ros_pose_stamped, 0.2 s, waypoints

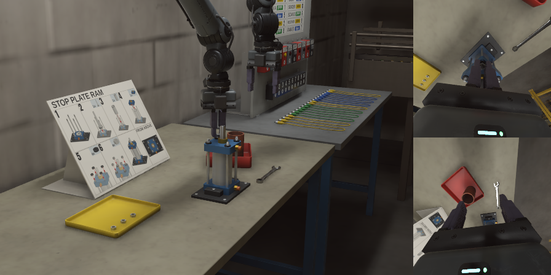R 304 -311 255, 0 0 -100, -100 0 0, 76. L 333 -32 168, 0 0 -100, -82 -58 0, 12. Base. Camera -311 1336 564, 43 -86 -26, -89 -45 1
right_pose: {position: {x: 0.3036, y: -0.3112, z: 0.2546}, orientation: {x: -0.708, y: 0.706, z: 0.000, w: 0.000}}
right_gripper: {position: 0.0757}
left_pose: {position: {x: 0.3333, y: -0.0322, z: 0.1676}, orientation: {x: 0.888, y: -0.460, z: 0.001, w: 0.000}}
left_gripper: {position: 0.0123}
base: {forward: 0.0000, left: 0.0000, turn_left: 0.000}

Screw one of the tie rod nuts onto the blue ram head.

right_pose: {position: {x: 0.3035, y: -0.3112, z: 0.2545}, orientation: {x: -0.708, y: 0.706, z: 0.000, w: 0.000}}
left_pose: {position: {x: 0.3334, y: -0.0320, z: 0.1677}, orientation: {x: 0.745, y: -0.668, z: 0.001, w: 0.000}}
left_gripper: {position: 0.0083}
base: {forward: 0.0000, left: -0.0001, turn_left: 0.000}
